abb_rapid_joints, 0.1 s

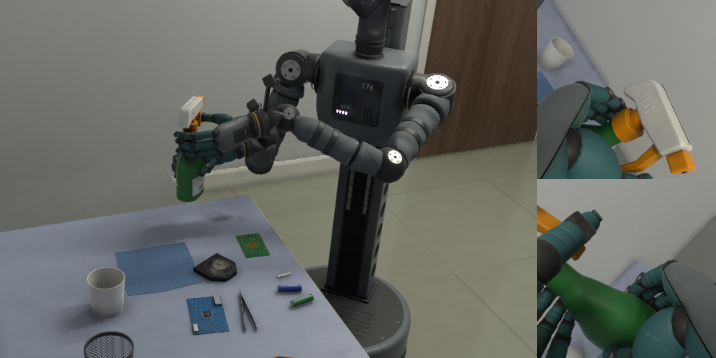R joints 12 14 -13 128 -43 -79 125, 508 -269 275, 98 0 -19, 0 -100 0, 44, tips 15 13 124, 20 72 125, 4 73 125, -13 73 122, -28 87 110. L joints 69 -6 -65 84 -162 44 -44, 495 -279 368, 7 -99 -9, -99 -8 15, 66, tips 16 -7 124, 21 -88 125, 4 -88 125, -12 -98 122, -28 -104 102. Torso joints 546. Camera 1826 418 1078, -82 -31 -48, -38 92 6
T_ROB_R: MoveAbsJ [12.0,13.6,-13.4,128.0,-43.2,-78.5,124.6], vmax, fine, tool0;
T_ROB_R: g_MoveTo 44.0;
T_ROB_R: Set_thumb [15.2,13.1,124.4];
T_ROB_R: Set_index [20.3,71.7,125.4];
T_ROB_R: Set_middle [4.0,72.6,125.3];
T_ROB_R: Set_ring [-12.6,73.0,121.6];
T_ROB_R: Set_little [-27.8,87.3,109.8];
T_ROB_L: MoveAbsJ [69.3,-5.7,-65.1,83.8,-161.9,43.7,-43.8], vmax, fine, tool0;
T_ROB_L: g_MoveTo 65.8;
T_ROB_L: Set_thumb [15.9,-7.1,124.3];
T_ROB_L: Set_index [21.3,-88.0,124.9];
T_ROB_L: Set_middle [4.1,-87.8,124.8];
T_ROB_L: Set_ring [-12.5,-98.3,121.6];
T_ROB_L: Set_little [-27.6,-103.9,102.4];
Set_torso [545.8];

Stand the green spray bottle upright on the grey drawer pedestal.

T_ROB_R: MoveAbsJ [12.0,13.5,-13.4,128.2,-43.1,-78.6,124.5], vmax, fine, tool0;
T_ROB_R: g_MoveTo 29.0;
T_ROB_R: Set_thumb [19.9,56.9,110.3];
T_ROB_R: Set_index [20.0,48.5,118.4];
T_ROB_R: Set_middle [4.1,59.8,121.2];
T_ROB_R: Set_ring [-12.5,67.2,120.1];
T_ROB_R: Set_little [-27.9,88.2,109.9];
T_ROB_L: g_MoveTo 63.3;
T_ROB_L: Set_thumb [14.9,-8.1,124.3];
T_ROB_L: Set_index [20.5,-85.7,125.0];
T_ROB_L: Set_middle [3.8,-86.0,125.8];
T_ROB_L: Set_ring [-12.5,-92.3,121.6];
T_ROB_L: Set_little [-28.4,-104.4,102.5];
